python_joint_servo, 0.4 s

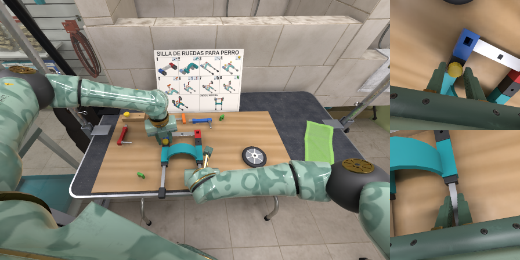R joints 74 -3 -116 95 50 -83 -59, 390 111 29, 51 23 -82, 41 -91 0, 11. L joints 83 53 -106 98 98 -76 -72, 454 294 53, 1 -1 -100, 60 -80 1, 34. Torso joints 347. Base. Head 22 50. Camera 134 29 598, 59 24 -77, 38 -93 0
right.servo_j([1.287, -0.059, -2.027, 1.656, 0.880, -1.442, -1.025])
right.gripper.move(0.011)
left.servo_j([1.442, 0.922, -1.845, 1.715, 1.713, -1.329, -1.265])
left.gripper.move(0.034)
torso.move(0.347)
base.move(0.000, 0.000, 0.000)
head.move(0.385, 0.876)

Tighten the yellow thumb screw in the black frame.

right.servo_j([1.287, -0.059, -2.026, 1.656, 0.883, -1.445, -1.022])
right.gripper.move(0.000)
left.servo_j([1.480, 0.914, -1.894, 1.716, 1.721, -1.304, -0.423])
head.move(0.382, 0.876)
